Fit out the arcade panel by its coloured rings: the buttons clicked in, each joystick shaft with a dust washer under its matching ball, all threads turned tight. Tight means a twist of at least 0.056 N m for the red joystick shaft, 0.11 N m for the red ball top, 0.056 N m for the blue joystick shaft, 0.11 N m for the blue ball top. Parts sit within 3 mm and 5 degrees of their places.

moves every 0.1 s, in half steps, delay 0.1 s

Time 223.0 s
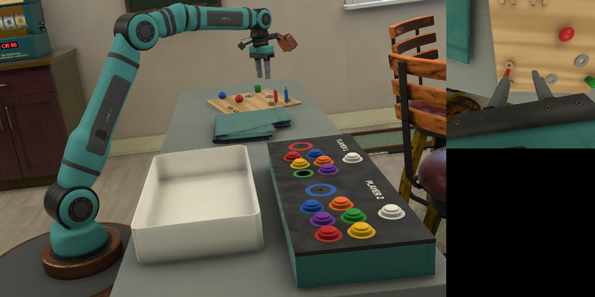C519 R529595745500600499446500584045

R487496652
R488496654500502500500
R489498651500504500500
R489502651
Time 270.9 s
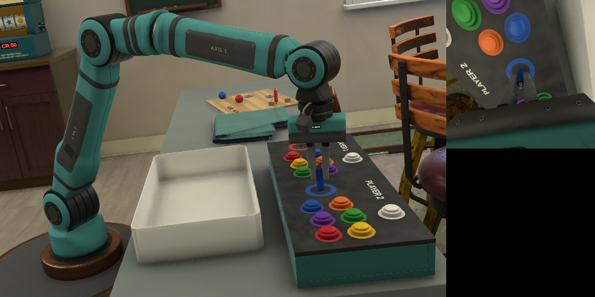C519 R537600481499600500405499532013

R498496501499654498500
R498496501499648498500
R498496501500610500500
hold
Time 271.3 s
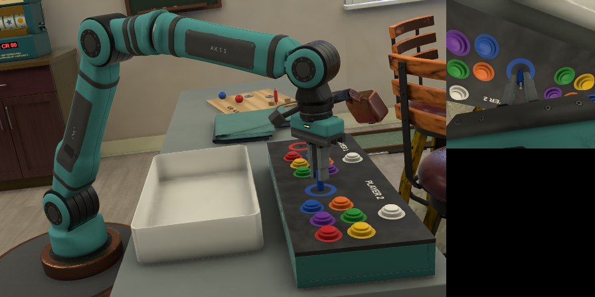C519 R537600481500600500458500591014

R498496501500528500500
hold
hold
hold
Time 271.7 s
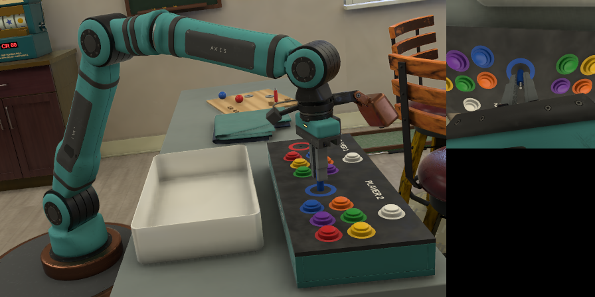C519 R537600481500600500475500597013

R498496501500500500512
hold
hold
hold
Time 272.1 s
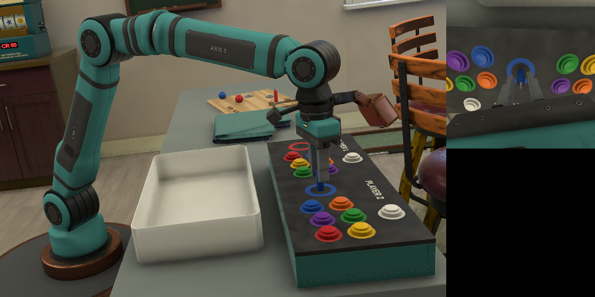C519 R537600481500600500475499597025

R498492501
R498468501
R498438504
R498400508
R497380521
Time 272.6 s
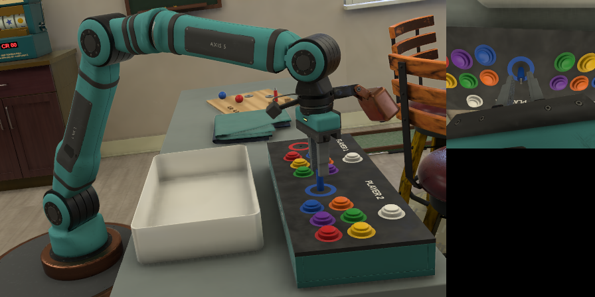C519 R537595481500600501475499597025

R499398560500490500500
R500434603500478500500
R502470638500468500500
R501486655500464500500
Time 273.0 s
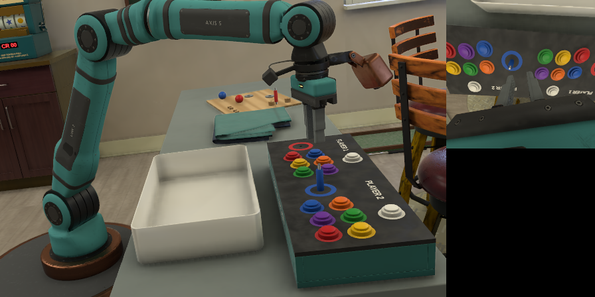C519 R537581491500600500469500595025

R500494658500464500500
R500496658500462500500
R500496658500462500500
R501496659500462500500
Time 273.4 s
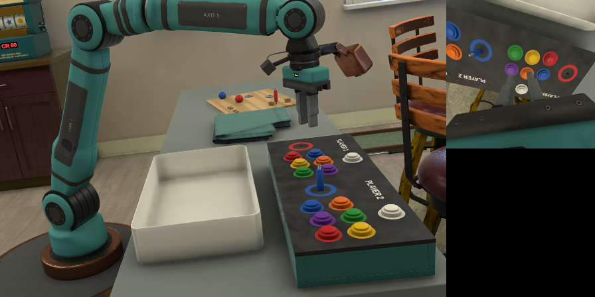C519 R537580515499600500451500587025

R500496660502464499500
R500498660502464499500
R499498659502464499500
R501496659502462499500
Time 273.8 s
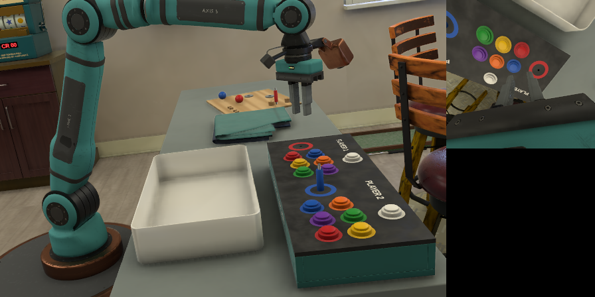C519 R538580539500600499434500575025

R501496659502462499500
R501496659500462500500
R501496659500462500500
R501496659501464502500
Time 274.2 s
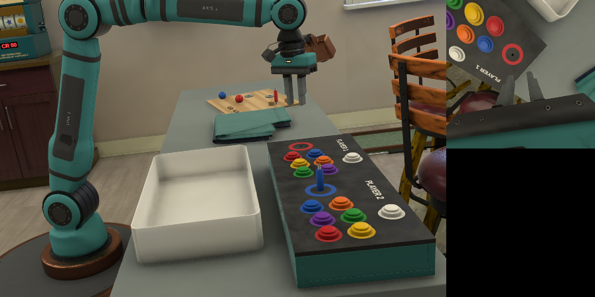C519 R538580564500600499420500560025

R501498659503464501500
R501498659503464501500
R500496660502462499500
R500496660502462499500
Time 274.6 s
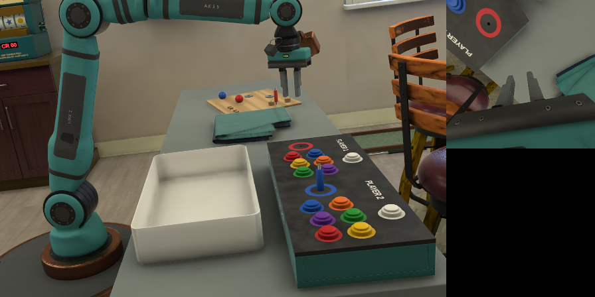C519 R538580589499600499410500543025

R500498660502462499500
R500498658502462499500
R500498658501462502500
R500498658501462502500
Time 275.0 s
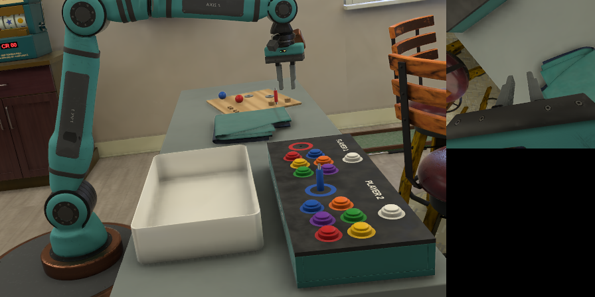C519 R538580613500600499403500524025

R501498659501464502500
R503498658502464499500
R502496656502464499500
R502498656502462499500
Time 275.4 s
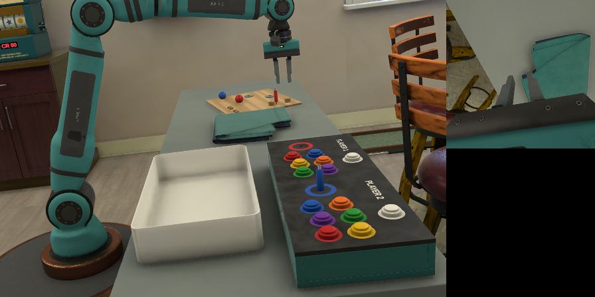C519 R538580638500600499400500504025

R500498658502462499500
R500498658503462501500
R500498658501464502500
R502498656501464502500
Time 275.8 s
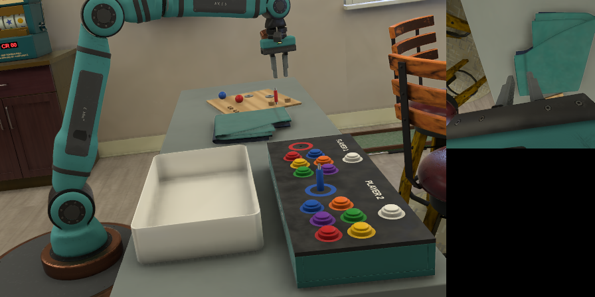C519 R539580663500600500401500483025

R502498656500462500500
R500498658502462499500
R500496658502462499500
R500498658503464501500
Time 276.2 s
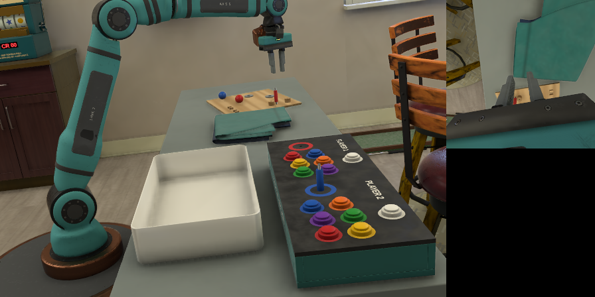C519 R539580687500600499407500464025

R502502656503464501500
R503510654501462502500
R500524650500462500500
R500542646500462500500
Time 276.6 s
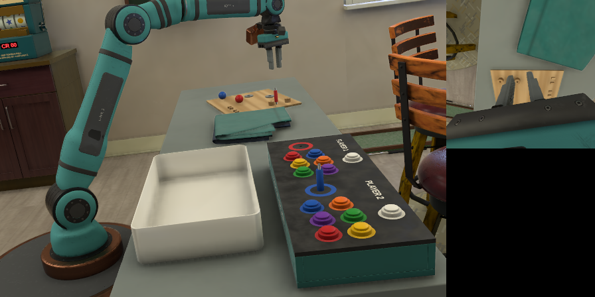C519 R539581709500600500414499448025

R499568627502462499500
R501590604502462499500
R500596569503462501500
R499586539503466501500
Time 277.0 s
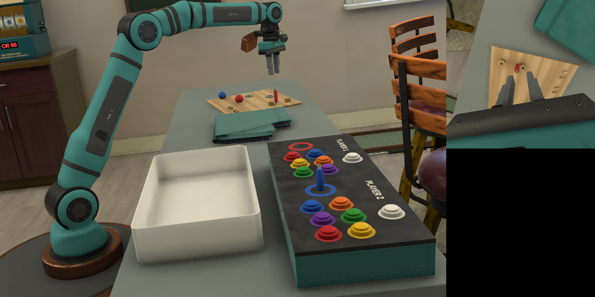C519 R539592732500600499429499430025

R498556516502474499500
R498528504
R497508499500494500500
hold
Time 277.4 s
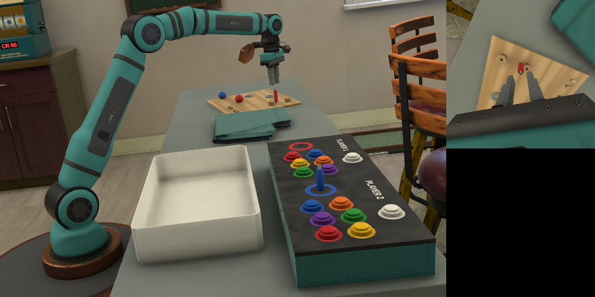C519 R539601735500600500439500421025

hold
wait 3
R499496496
hold
hold
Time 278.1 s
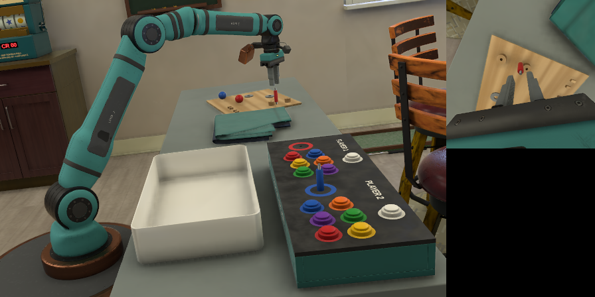C519 R539602735500600500439500421025

R499496496
hold
hold
R498512497
R499526498
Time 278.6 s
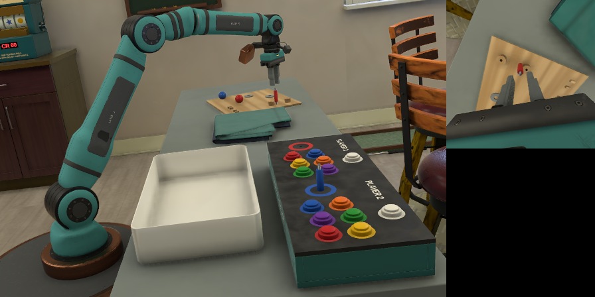C519 R539602735500600500439500421025

R499540498
R499544498
R498544497
R498538497
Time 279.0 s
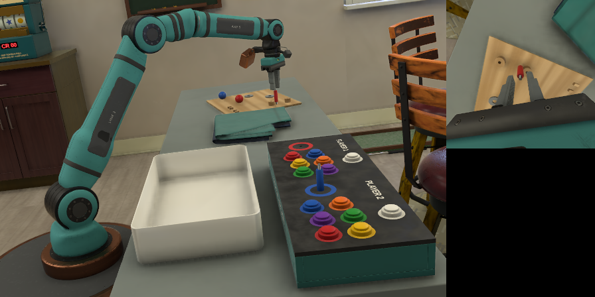C519 R539606735499600500439499421025

R498528497
R499514498
hold
R499500498
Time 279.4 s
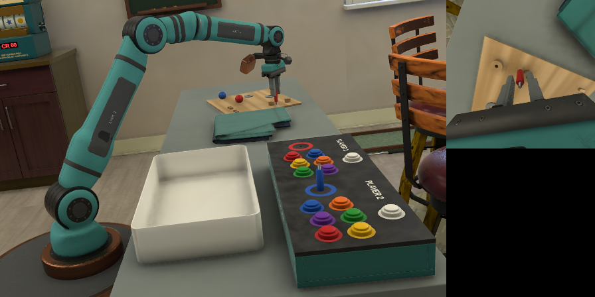C519 R539613735500600500439499421025

R499498498500500500475
hold
hold
hold
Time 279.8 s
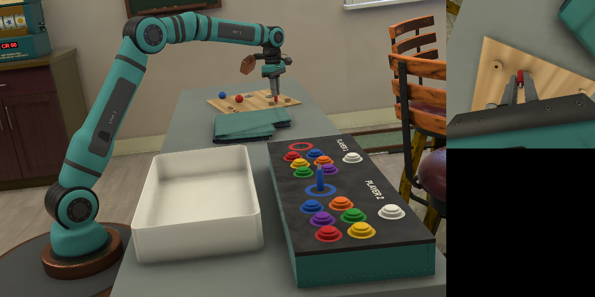C519 R539613735499600500439499421013

R499492498
R499468498
R497438492
R497406471
R498392442
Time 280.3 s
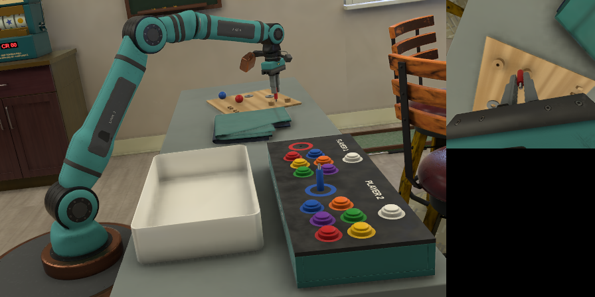C519 R539608734500600500439499421013

R497404404
R496426376
R496454355
R495476346
